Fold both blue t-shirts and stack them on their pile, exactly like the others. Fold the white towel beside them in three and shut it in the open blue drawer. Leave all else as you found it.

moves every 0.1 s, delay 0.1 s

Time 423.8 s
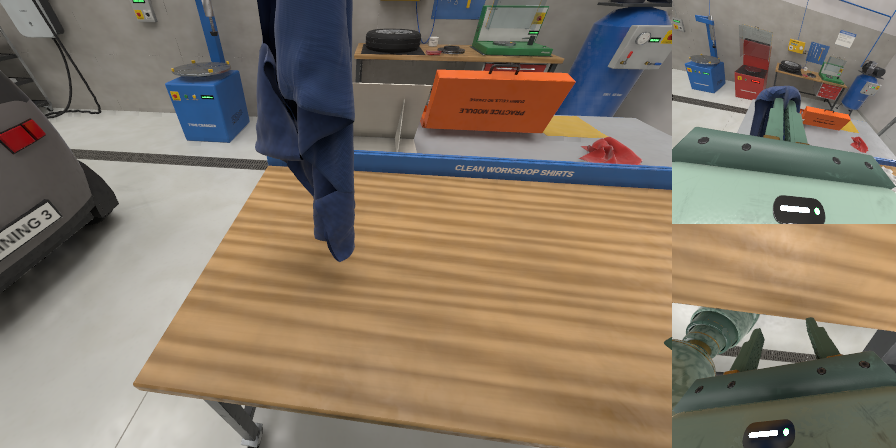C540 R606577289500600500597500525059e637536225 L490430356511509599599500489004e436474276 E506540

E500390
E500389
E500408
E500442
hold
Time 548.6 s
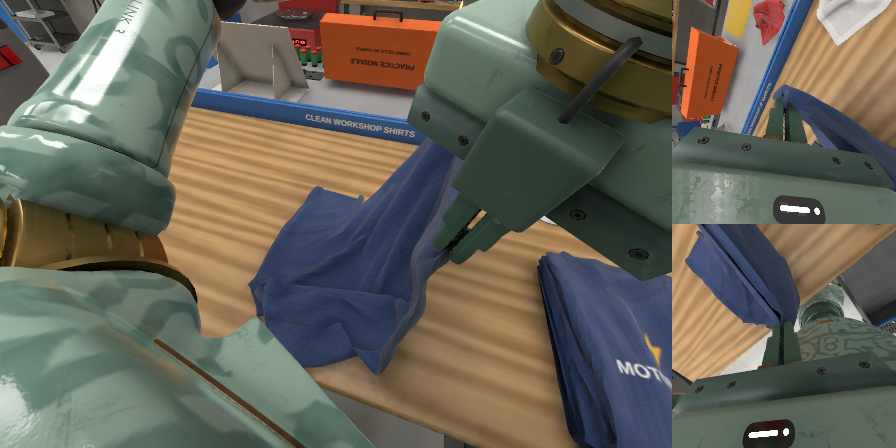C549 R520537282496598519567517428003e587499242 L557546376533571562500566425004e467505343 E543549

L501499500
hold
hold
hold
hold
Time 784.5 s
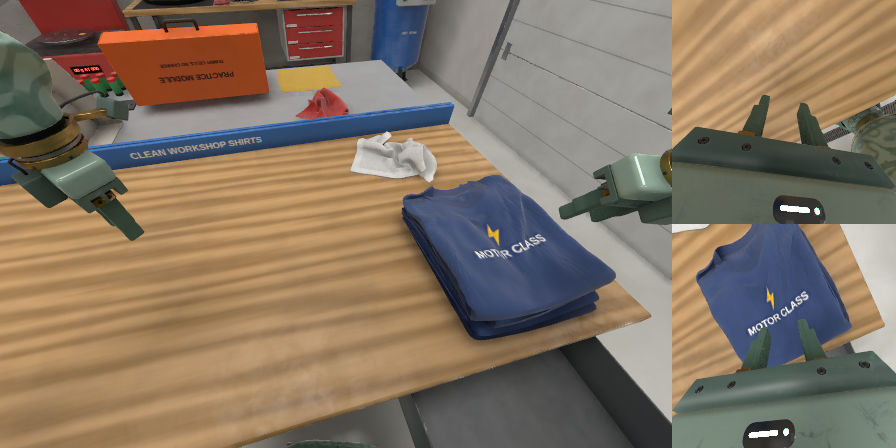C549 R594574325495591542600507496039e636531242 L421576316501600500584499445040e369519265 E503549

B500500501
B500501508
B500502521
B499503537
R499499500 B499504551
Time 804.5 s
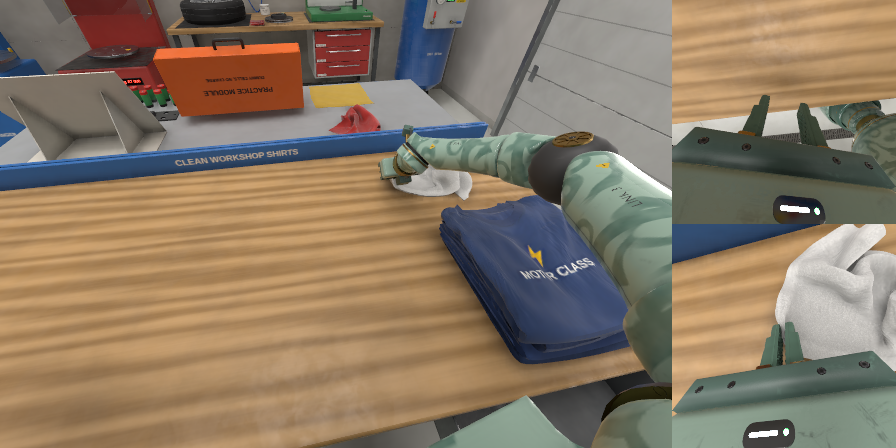C546 R539617421491574566598496518006e576550326 L394577279500600500598500482040e367520211 E480546

R496482496499500501500
R496483496
R497490497
hold
hold
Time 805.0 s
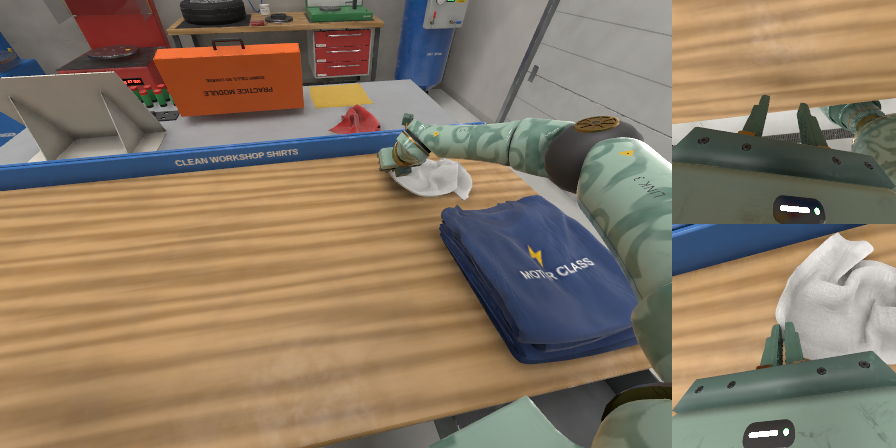C546 R538610419490575566598497518006e579545326 L394577279500600500598500482040e367520211 E480546

R501499500
hold
hold
hold
R494483495502499501500
R487466490503498501500
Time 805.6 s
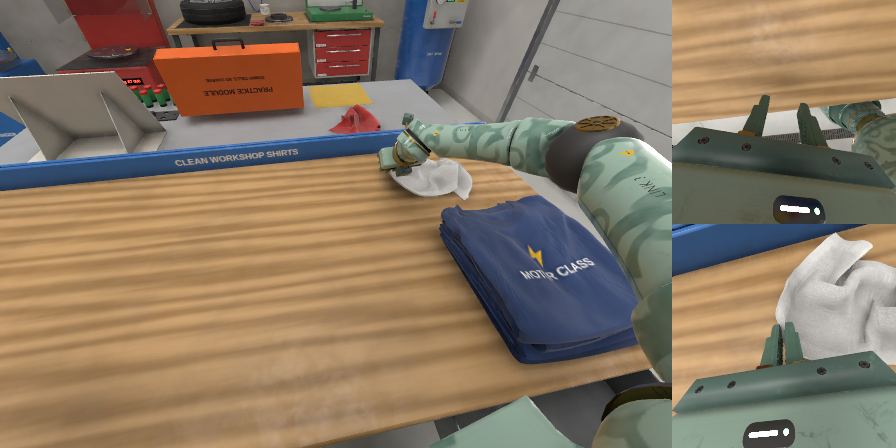C546 R538609419490575566598497518006e579545326 L394577279500600500598500482040e367520211 E480546

R484459488503497502500
R485460489503497502500
R485460490504497502500
R485460490504497502500e507479496
R485460489503497502500
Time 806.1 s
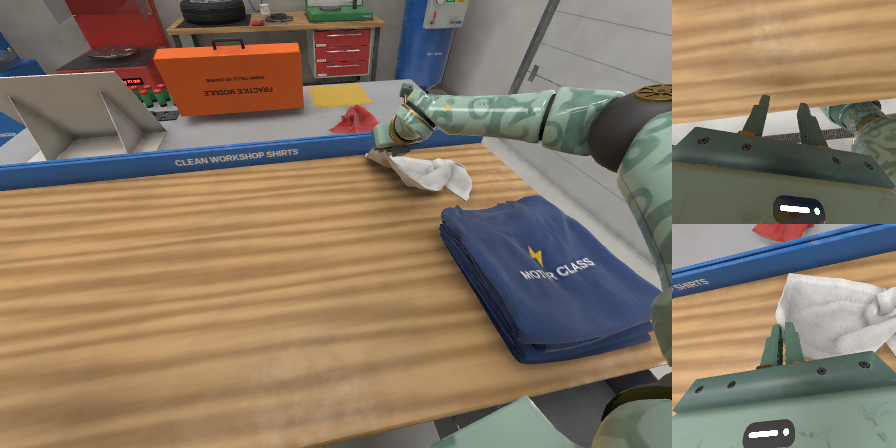C546 R529587413484569570597499523006e586535323 L394577279500600500598500482040e367520211 E480546

R484459489503497501500
R484460489503497501500
R484461489504497502500
R482462486504497502500
R478464483504497502500
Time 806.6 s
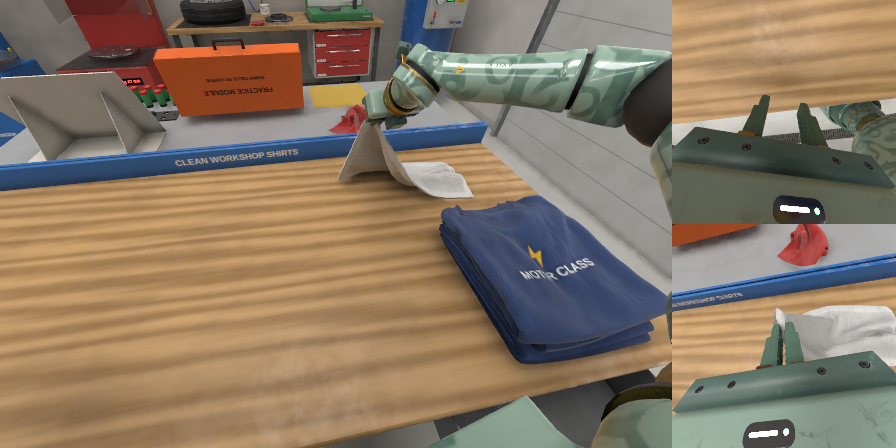C546 R521566407478564574596500528006e588526321 L394577279500600500598500482040e367520211 E480546

R476465482504496502500
R476465482504496502500
R476465482504496502500e494483498
R476465482504496501500e493483498
R476465482504496501500e493485498
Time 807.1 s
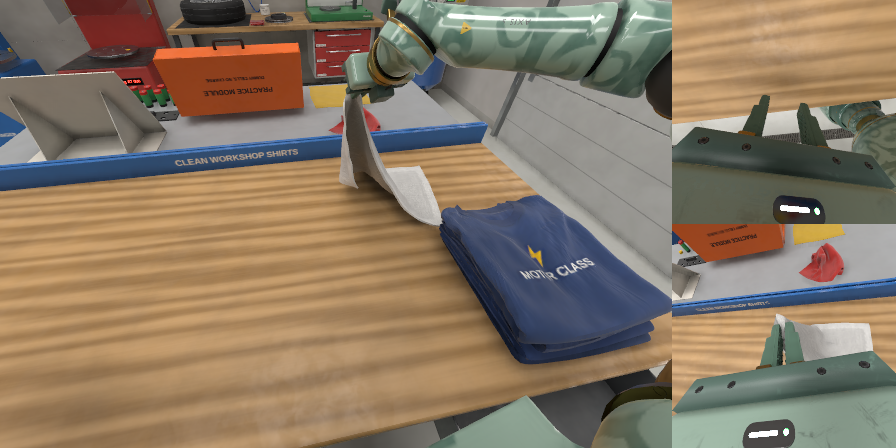C546 R508547397471557577594500535006e587518320 L394577279500600500598500482040e367520211 E480546

R476465482504496502500e492485498
R476465482505496502500e491485498
R476465482505496502500e490483497
R476465481504496502500
R476466481504496502500
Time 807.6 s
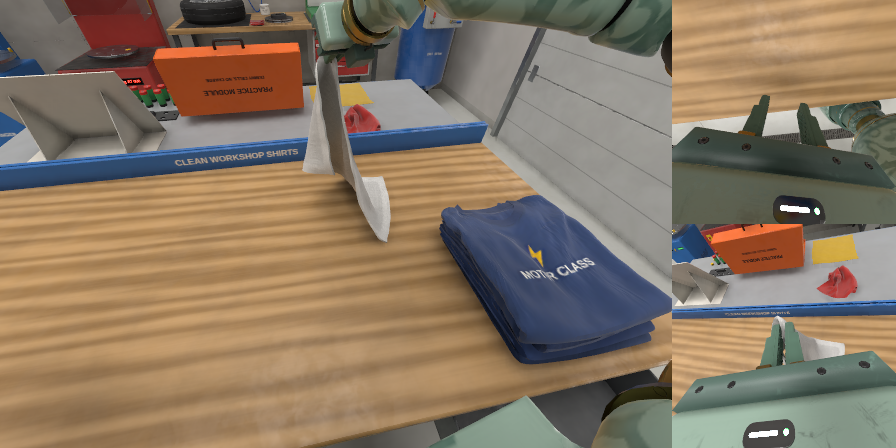C546 R495528387464550579591500542006e583509319 L394577279500600500598500482040e367520211 E480546

R475470478504496502500
R473474475504495502500
R473476474504495503500
R473476474505495503500
R472477473504495502500
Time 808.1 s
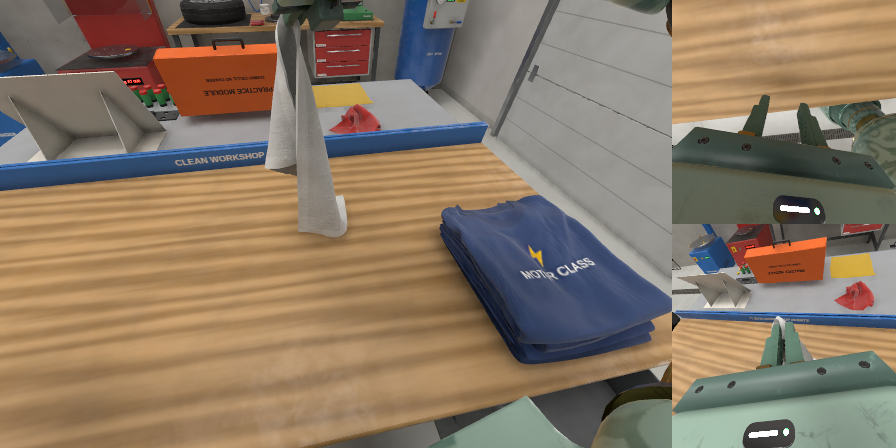C546 R481513374455542579587500549006e576501317 L394577279500600500598500482040e367520211 E480546

R473477474504496502500
R473476474504496503500e482484494
R473476474504495503500
R473476473504495503500
R475478475504495503500
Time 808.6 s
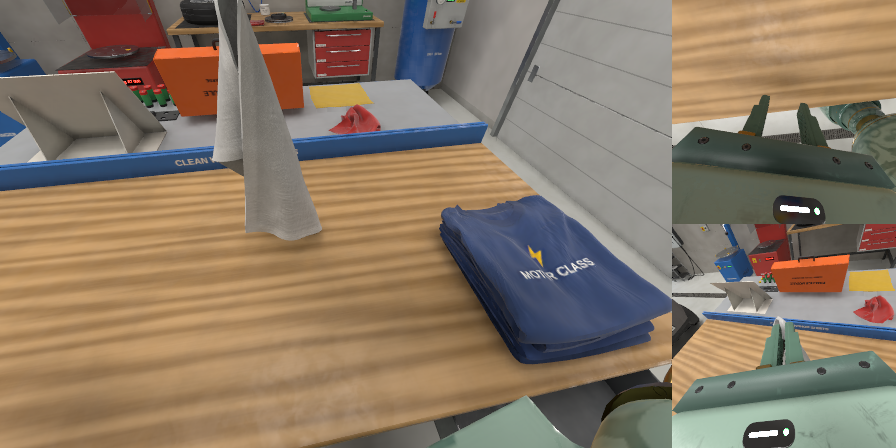C546 R466501360447534578583500556006e567494315 L394577279500600500598500482040e367520211 E480546

R484486484
hold
hold
hold
hold
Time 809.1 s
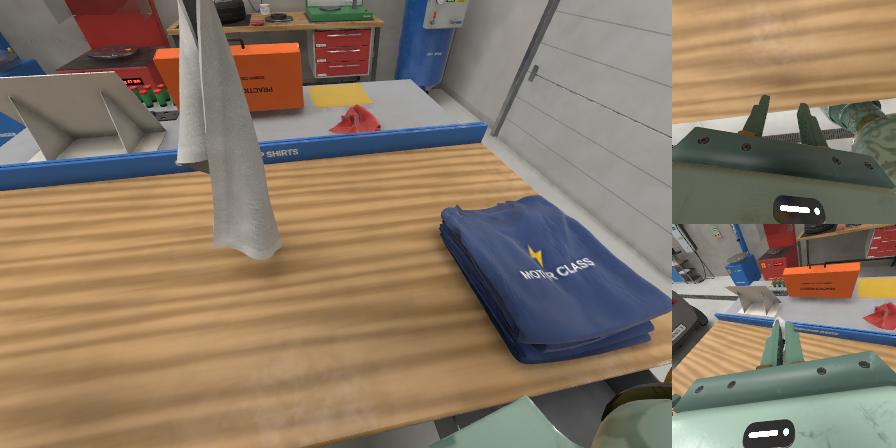C546 R460496355444531577581500559006e562491313 L394577279500600500598500482040e367520211 E480546

R500499499
hold
hold
E501499
E511486
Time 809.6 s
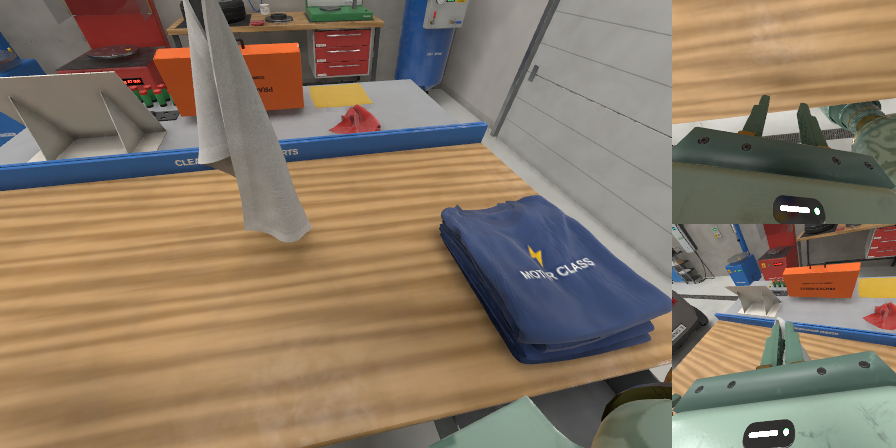C546 R460496355444531577581500559006e562491314 L394577279500600500598500482040e367520211 E480546

E529460
E547435
E554424
E545437
hold
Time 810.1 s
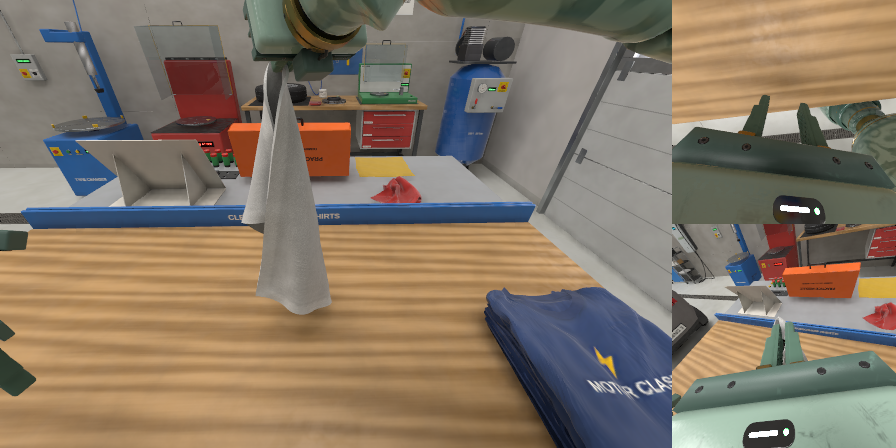C531 R484501357459531586590500543006e576496298 L405582294500600500593500465040e365525233 E491531

hold
hold
hold
hold
hold
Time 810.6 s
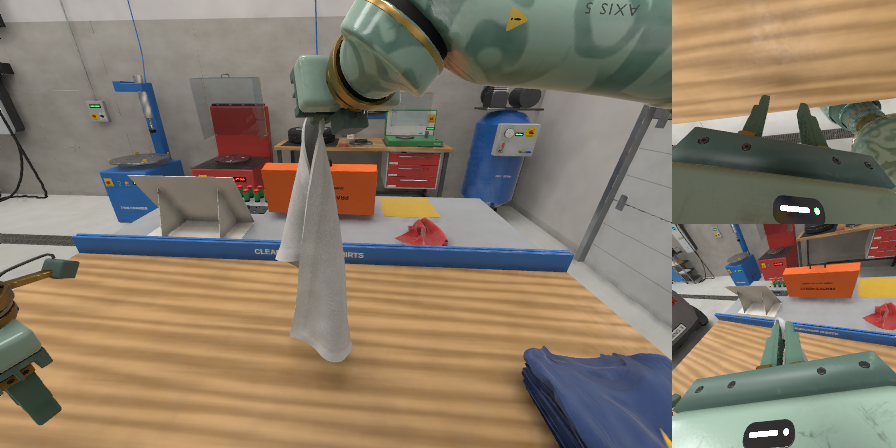C526 R492503357465531588593500537006e581498292 L409584300500600500591500458040e366527242 E494526

hold
hold
hold
hold
hold
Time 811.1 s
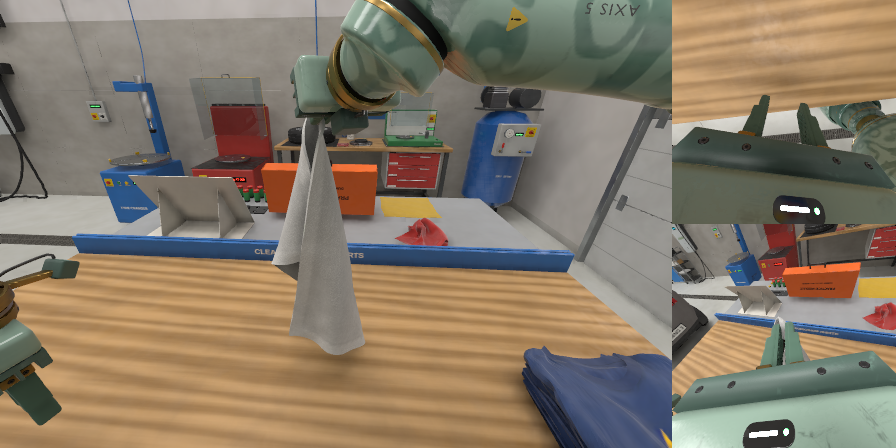C526 R492503357465531588593500537006e581498292 L409584300500600500591500458040e366527242 E494526

hold
hold
hold
hold
hold
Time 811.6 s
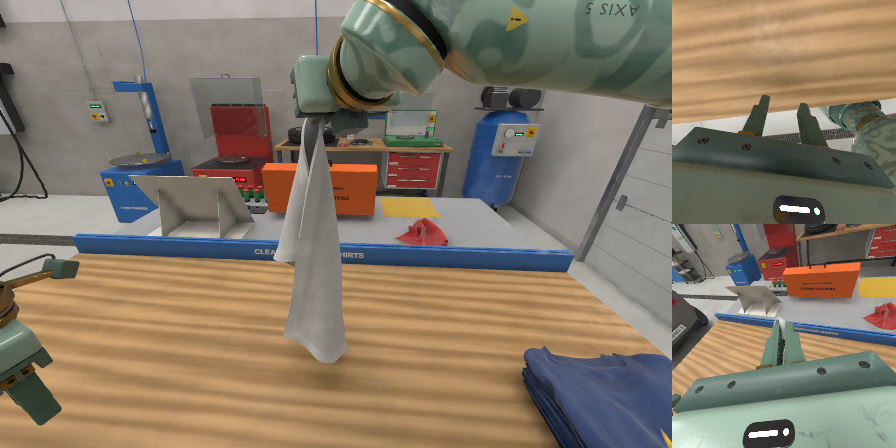C526 R492503357465531588593500537006e581498292 L409584300500600500591500458040e366527242 E494526

hold
hold
hold
hold
hold
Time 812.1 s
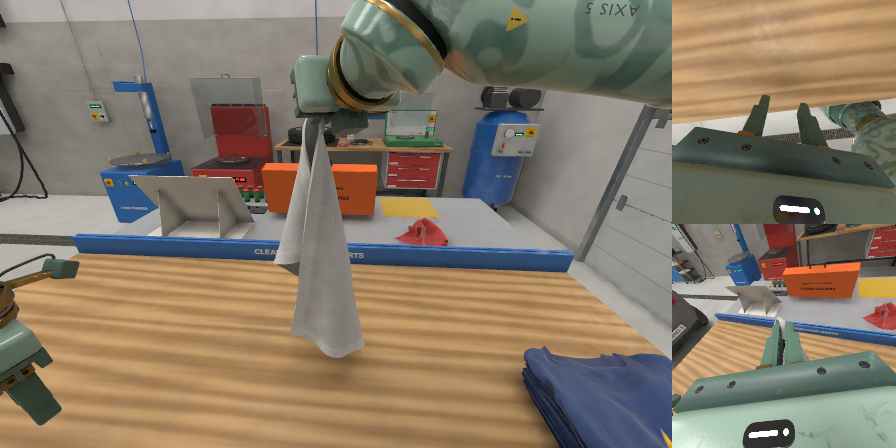C526 R492503357465531588593500537006e581498292 L409584300500600500591500458040e366527242 E494526

hold
hold
hold
hold
hold
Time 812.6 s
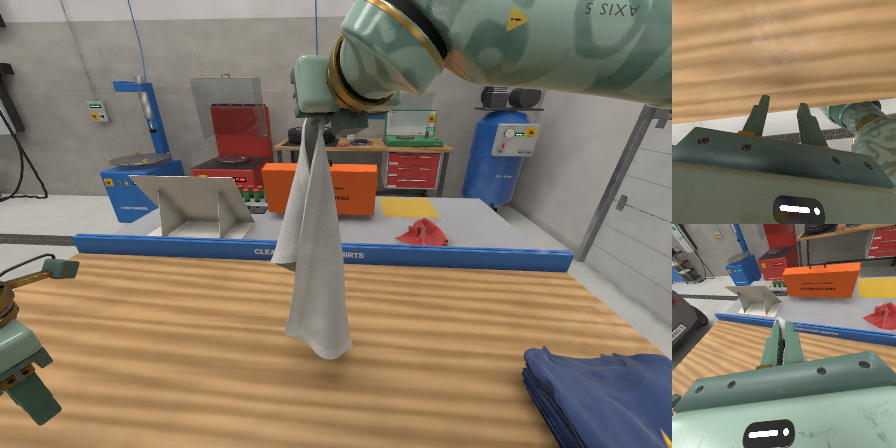C526 R492503357465531588593500537006e581498292 L409584300500600500591500458040e366527242 E494526

hold
hold
hold
hold
hold
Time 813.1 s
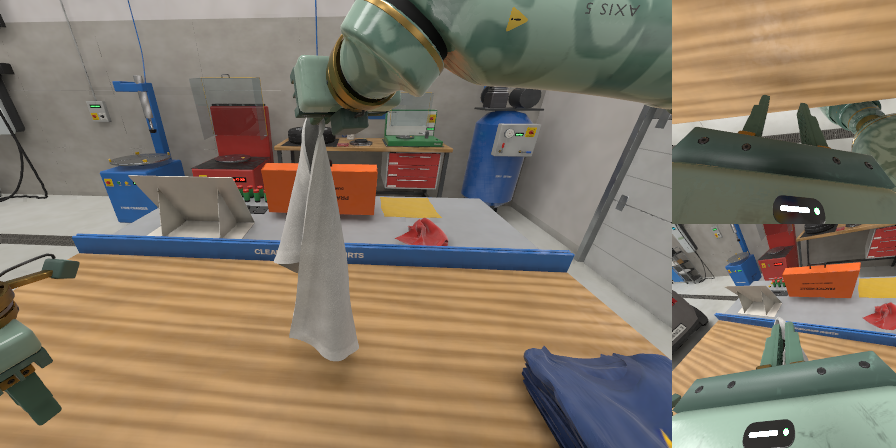C526 R492503357465531588593500537006e581498292 L409584300500600500591500458040e366527242 E494526

hold
hold
hold
hold
hold
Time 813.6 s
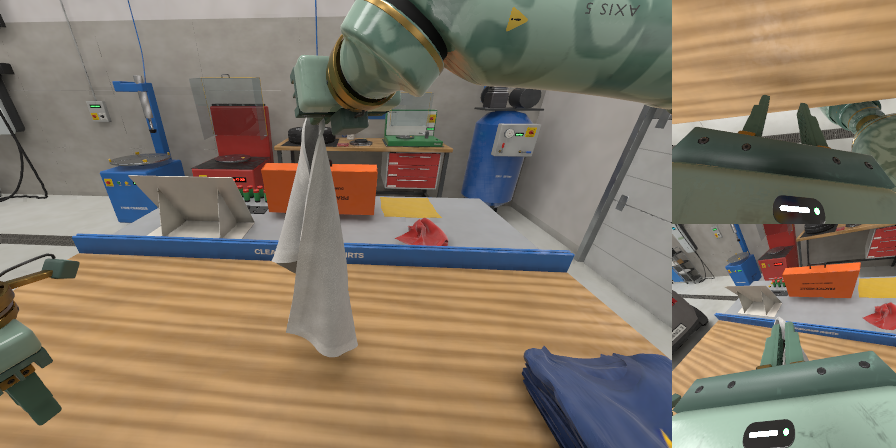C526 R492503357465531588593500537006e581498292 L409584300500600500591500458040e366527242 E494526

hold
hold
hold
hold
hold
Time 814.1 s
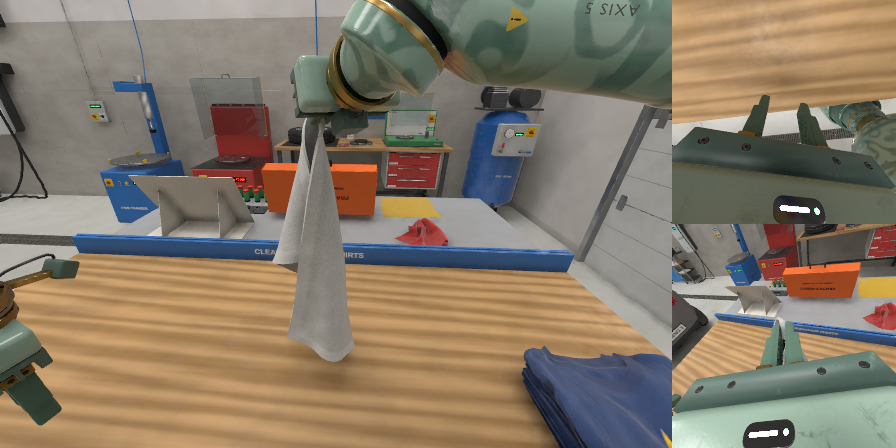C526 R492503357465531588593500537006e581498292 L409584300500600500591500458040e366527242 E494526

hold
hold
hold
hold
hold
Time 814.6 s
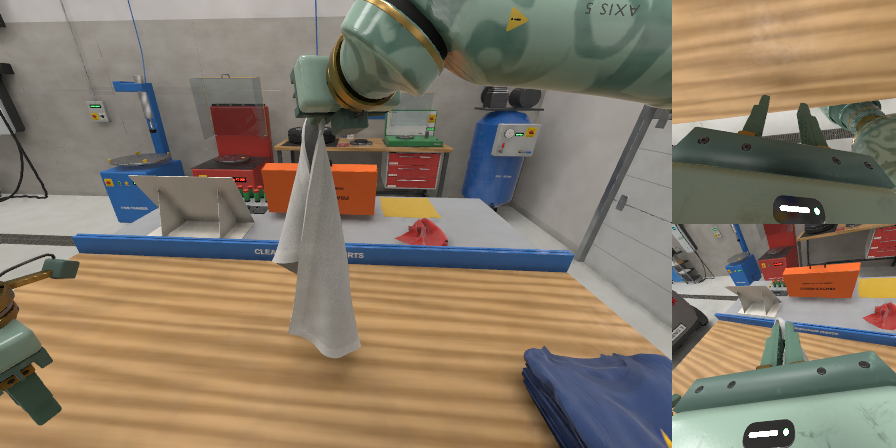C526 R492503357465531588593500537006e581498292 L409584300500600500591500458040e366527242 E494526

hold
hold
hold
hold
hold
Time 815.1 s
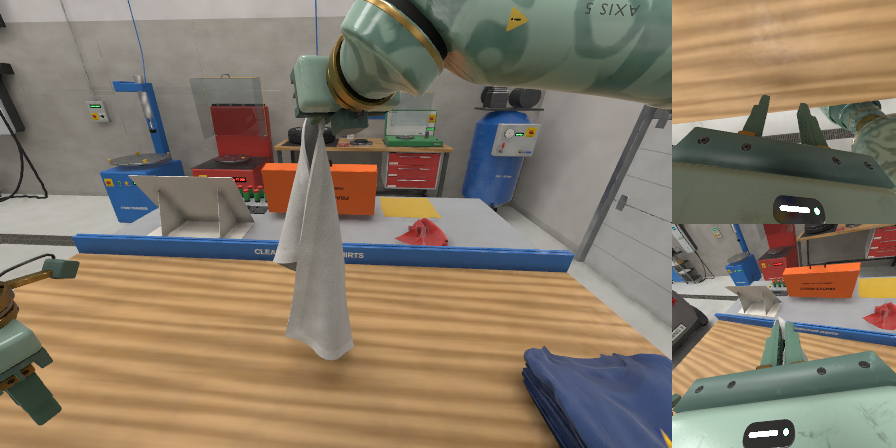C526 R492503357465531588593500537006e581498292 L409584300500600500591500458040e366527242 E494526

hold
hold
hold
hold
hold
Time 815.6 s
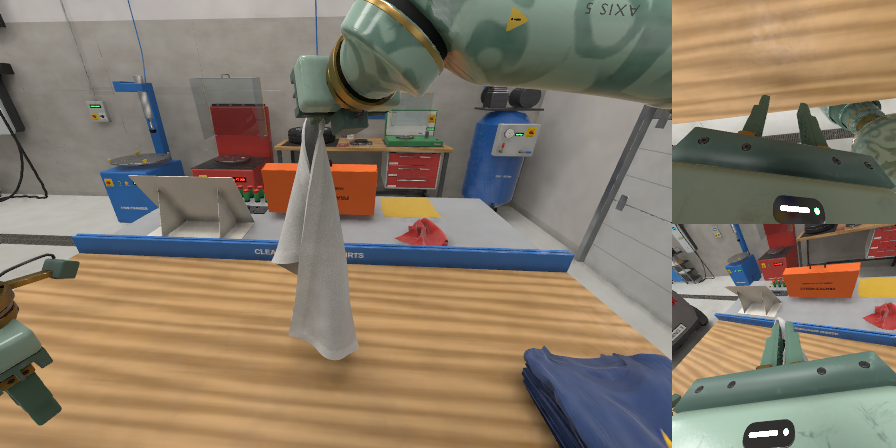C526 R492503357465531588593500537006e581498292 L409584300500600500591500458040e366527242 E494526

hold
hold
hold
hold
hold
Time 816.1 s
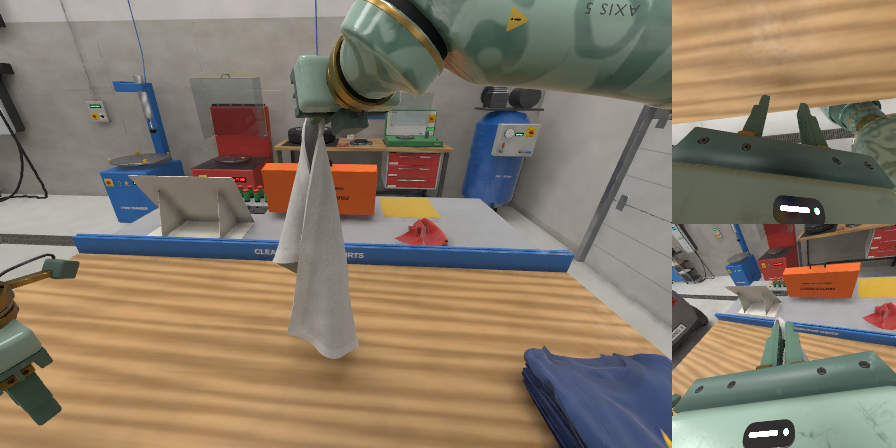C526 R492503357465531588593500537006e581498292 L409584300500600500591500458040e366527242 E494526

hold
hold
hold
hold
hold
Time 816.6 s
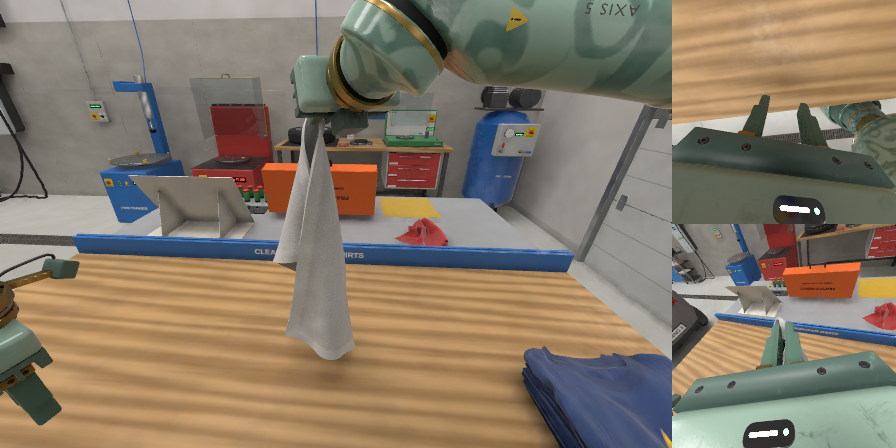C526 R492503357465531588593500537006e581498292 L409584300500600500591500458040e366527242 E494526

hold
hold
hold
hold
hold
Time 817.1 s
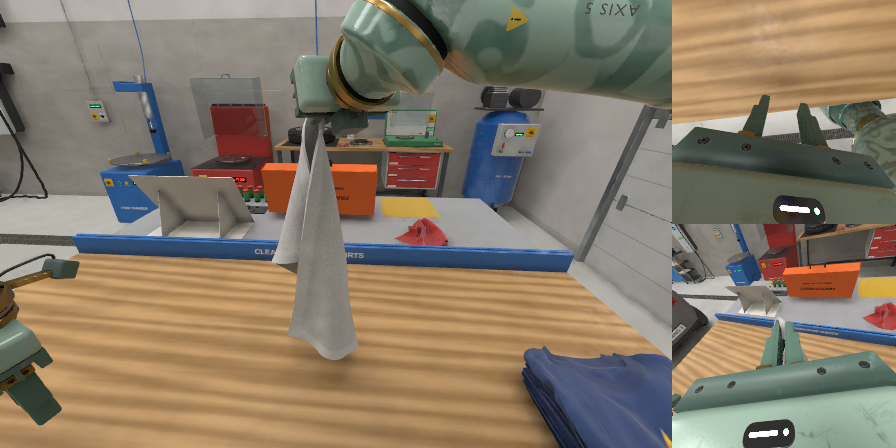C526 R492503357465531588593500537006e581498292 L409584300500600500591500458040e366527242 E494526

hold
hold
hold
hold
hold
hold
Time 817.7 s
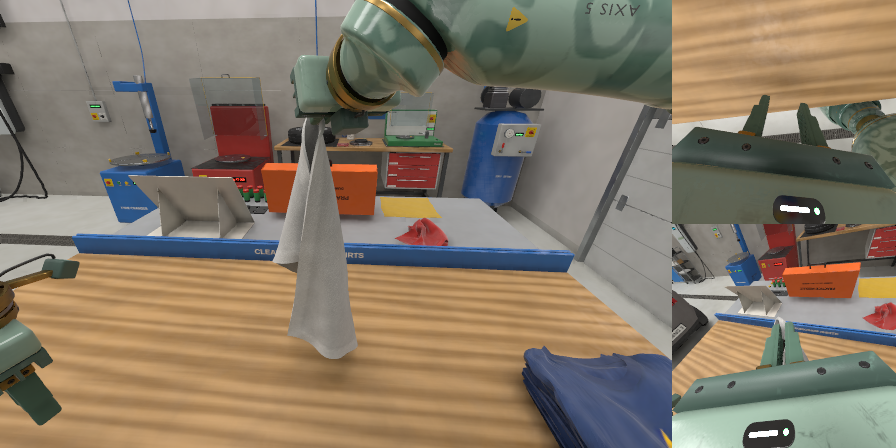C526 R492503357465531588593500537006e581498292 L409584300500600500591500458040e366527242 E494526

hold
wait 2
L501499500
L503498503502501498500
L505496507505503496503
L507495510506504495500
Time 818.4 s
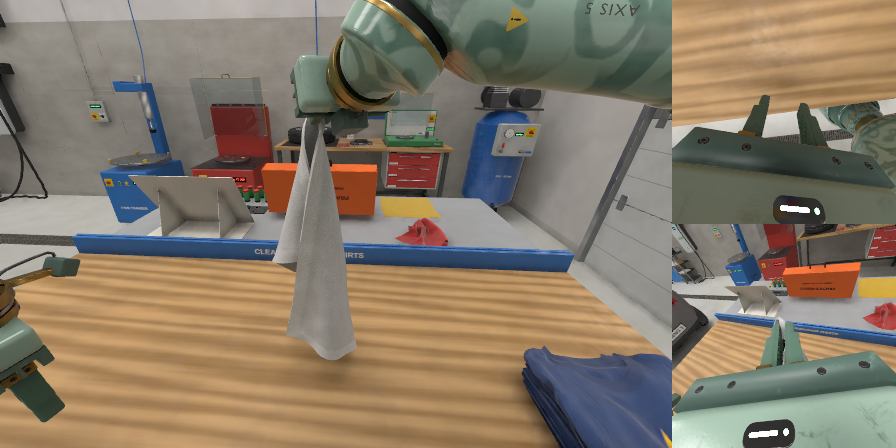C526 R492503357465531588593500537006e581498292 L410584301502600502590499457040e366527242 E494526

L508495511507504494506
L510494513508504493500
L510493514509505492500
L511492515509505492500
L512492515510506491505
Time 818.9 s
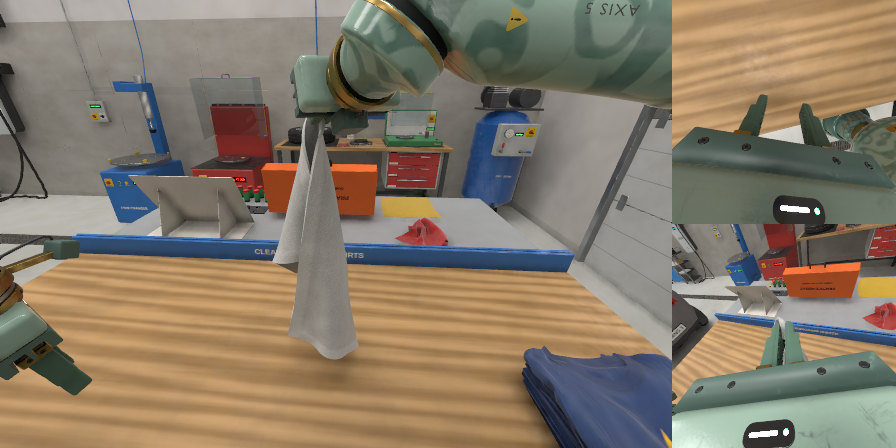C526 R492503357465531588593500537006e581498292 L415581308515598516586494450046e365529240 E494526

L513491517511506491500
L513491517511506490503
L513490517511506490500
L513489518512507490503
L514489518512507489500
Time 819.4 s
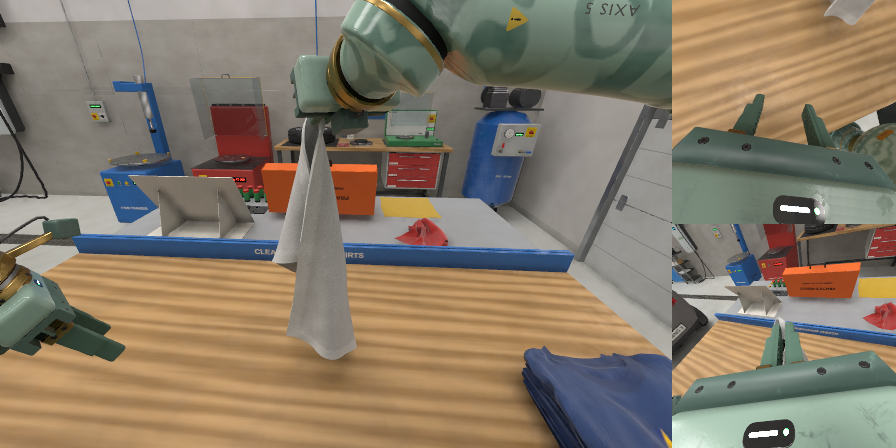C526 R492503357465531588593500537006e581498292 L422576318535588531578491439057e364532239 E494526

L514489518512506489503
L514489518512506490500
L514489518512507490500
L514489517512507490500
L513490516511506490505
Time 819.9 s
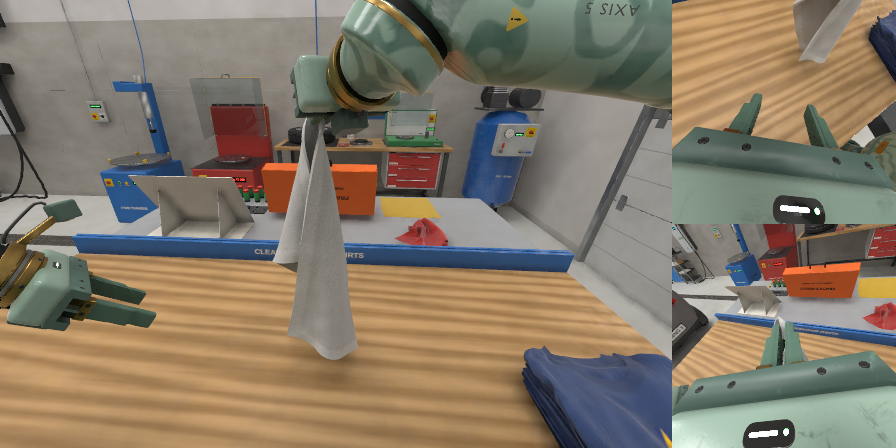C526 R492503357465531588593500537006e581498292 L429570328555571543568492427060e364535241 E494526

L512489515511506490500
L512489514511506490500
L511490514510505491500
L510491513509505492504
L509492511508505493500
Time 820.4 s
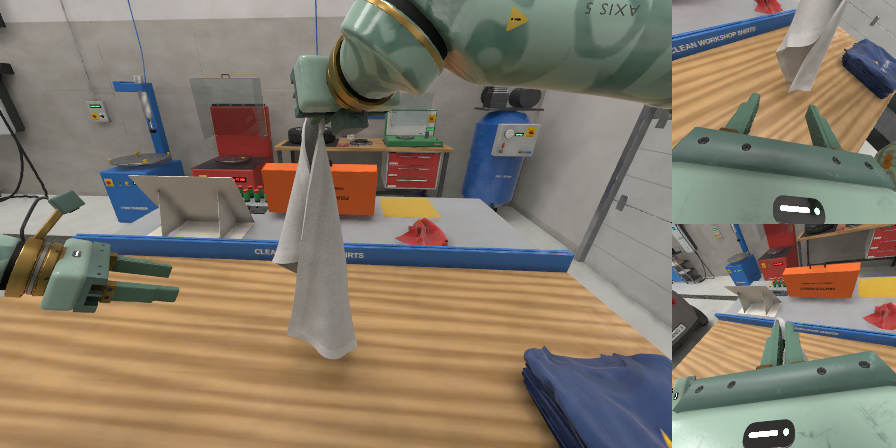C526 R492503357465531588593500537006e581498292 L436565336571552549559495419069e365538244 E494526

L508493509507504494500
L508493508507504494500
L507494507506503495500
L504496504503502497500
hold
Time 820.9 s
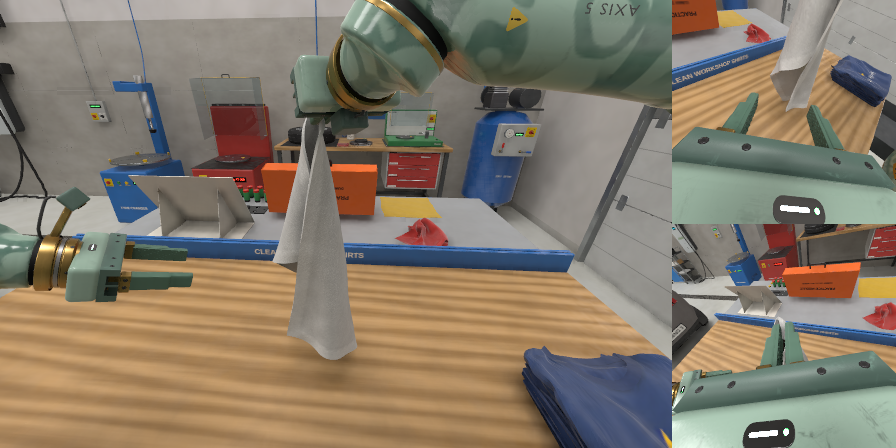C526 R492503357465531588593500537006e581498292 L440562341579538549553500415069e366541248 E494526

hold
hold
hold
R500499499500499497500
R500499498499497494500
R500499497498496492500
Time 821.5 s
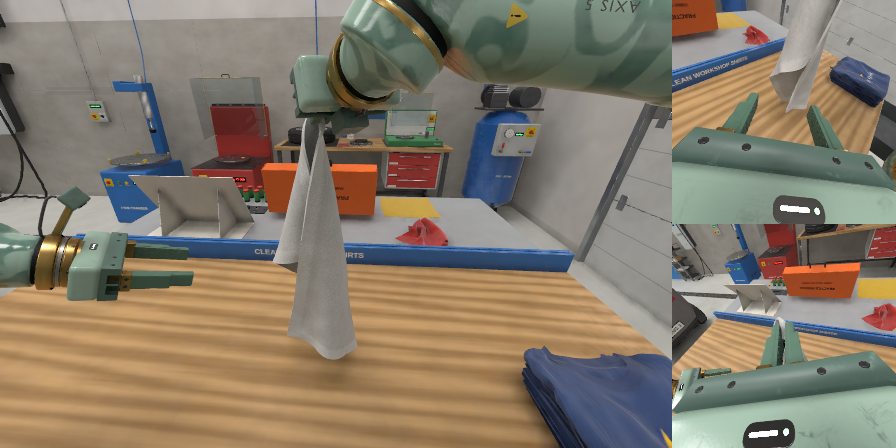C526 R492503357465532588592497538006e581498292 L440562341579538548552500415069e366542249 E494526

R501499496498496491500
R501499496498495490500
R501499496498495489500
R500500496497494488500
R500499496497494487500
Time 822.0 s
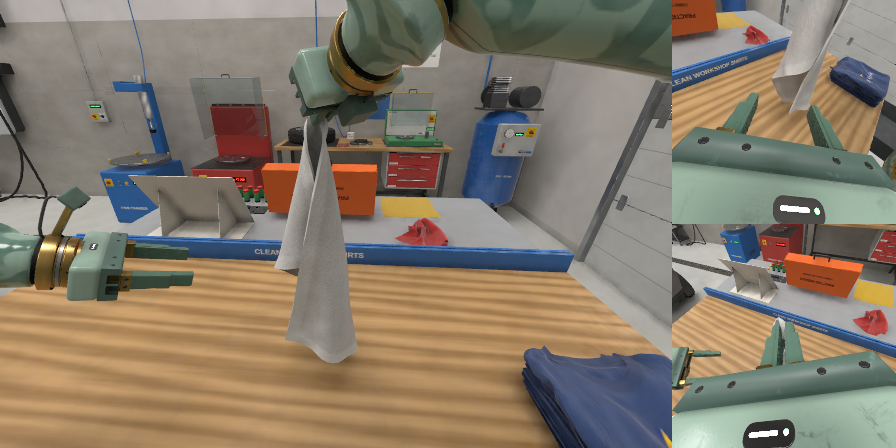C526 R492503355465543583587482546006e580496290 L440562341579538548552500415069e366542249 E494526

R501499495497494487500
R502499495497493486500
R502499495497493485500
R502499495497493485500
R501499495497493485500
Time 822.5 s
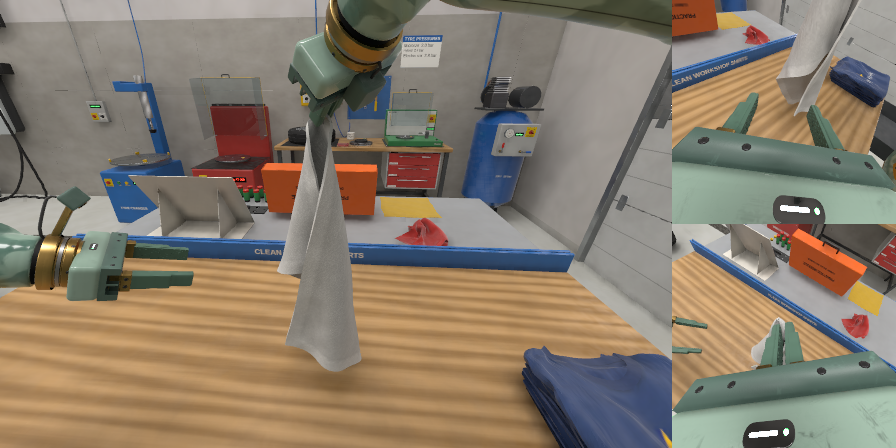C526 R493503353468556576573464557006e576492288 L440562341579538548552500415069e366542249 E494526

R501498494496493485500
R502498494496493484500
R503499495497493484500
R503499495497493485500
R503498495497493485500
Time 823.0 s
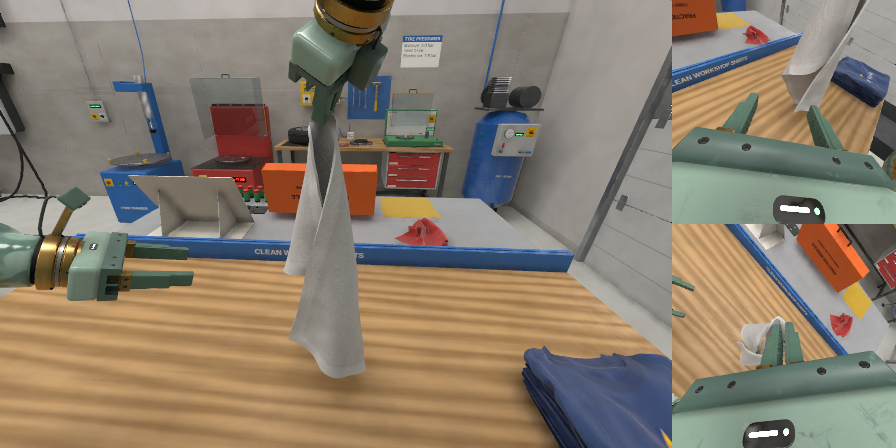C526 R494503351477569569552449568006e570488285 L440562341579538548552500415069e366542249 E494526

R502498496497493485500
R502498496497493485500
R502499495497494486500
R503498495497494487500
R503498496497494488500
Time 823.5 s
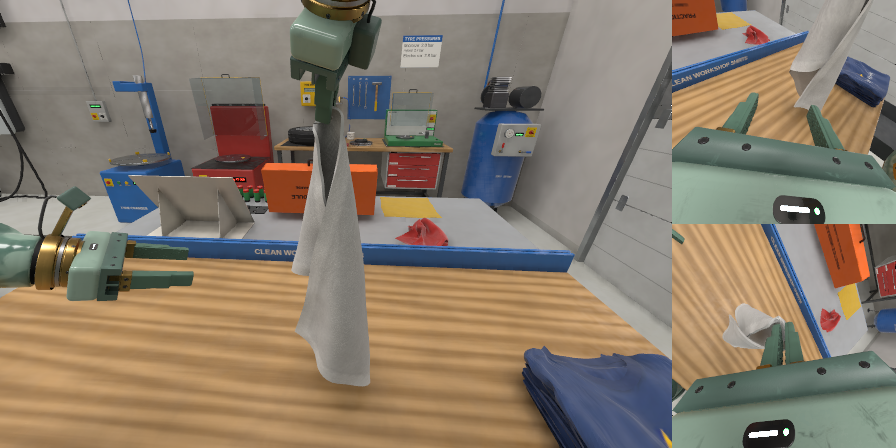C526 R495503349490578562528442577006e561485282 L440562341579538548552500415069e366542249 E494526

R502498496498495489500
R502498497498496489500
R502498497498496490500
R502498497498496492500
R501498497499496493500
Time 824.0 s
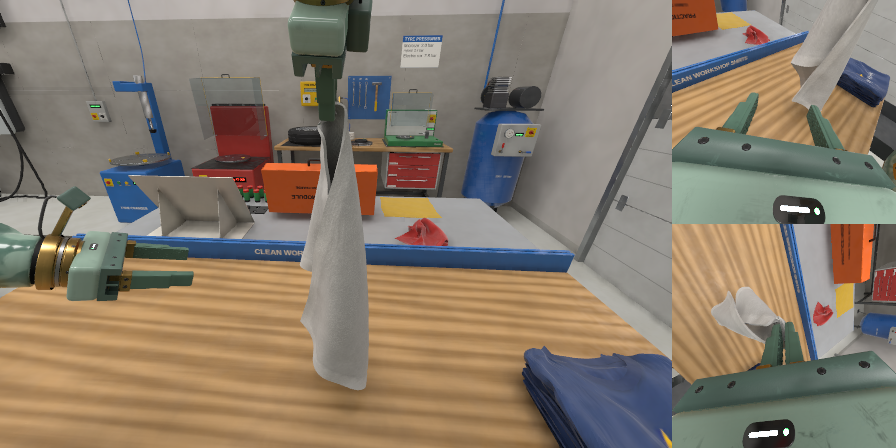C526 R496502347501581558509442581006e554483280 L440562341579538548552500415069e366542249 E494526

R501499498499498496500
hold
R501499500500500500500
hold
hold
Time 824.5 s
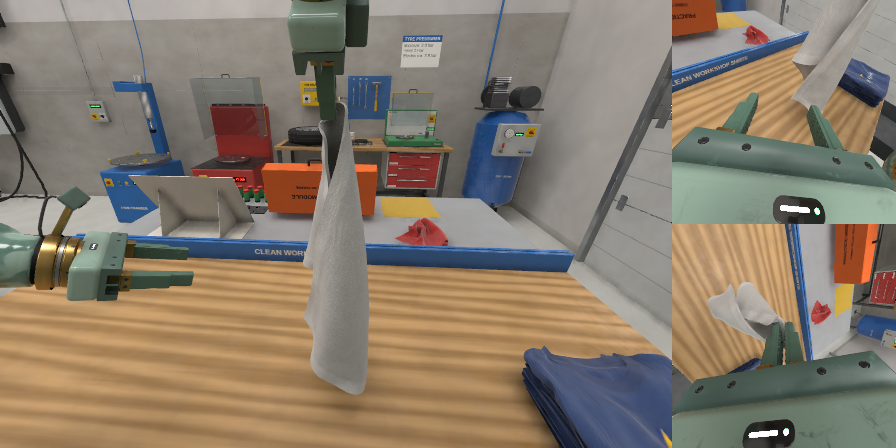C526 R496502347503582557504443582006e552483279 L440562341579538548552500415069e366542249 E494526

hold
R500500499
hold
hold
R500499499
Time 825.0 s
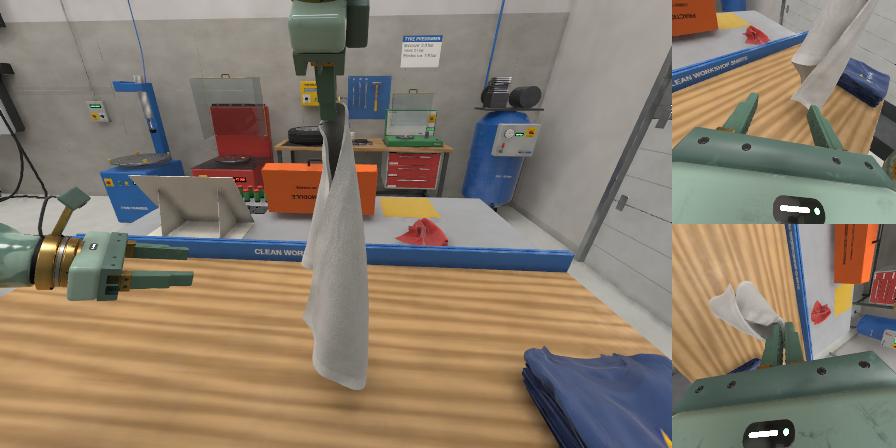C526 R496502347503582557505443582006e552483279 L440562341579538548552500415069e366542249 E494526

hold
hold
hold
hold
hold
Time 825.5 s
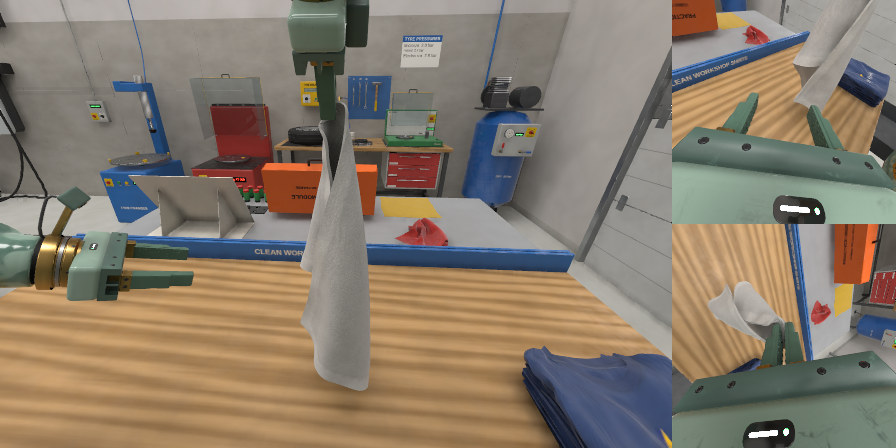C526 R496502347503582557505443582006e552483279 L440562341579538548552500415069e366542249 E494526

hold
hold
hold
hold
hold
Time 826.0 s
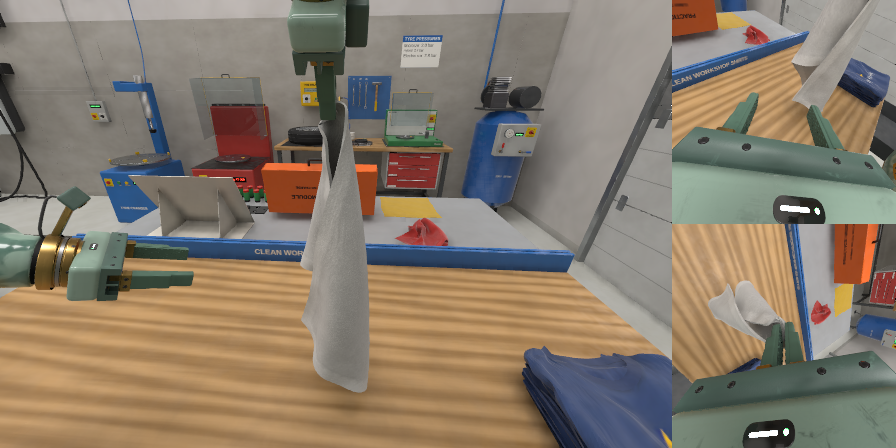C526 R496502347503582557505443582006e552483279 L440562341579538548552500415069e366542249 E494526

hold
hold
hold
hold
hold
L507507502501504500500
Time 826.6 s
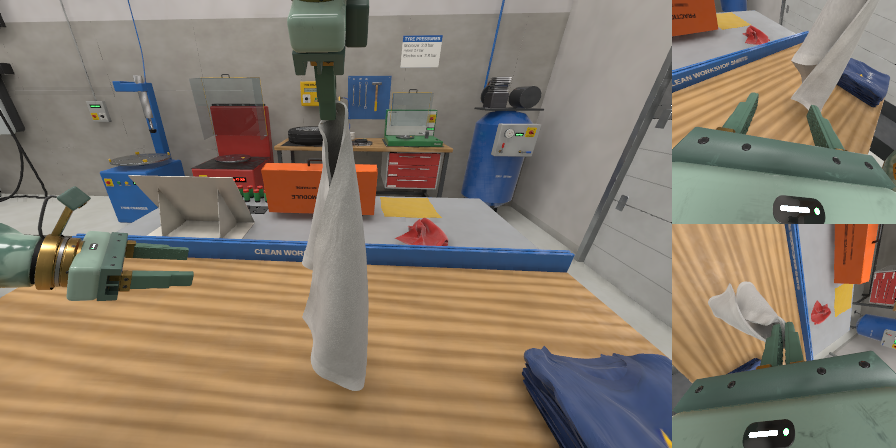C526 R496502347503582557505443582006e552483279 L440562341579538548552500415069e366542249 E494526

L514515505501508500497e507504517
L519521508500511500500
L521524509500513500500
L524528510500515500497
L526530511500516500494
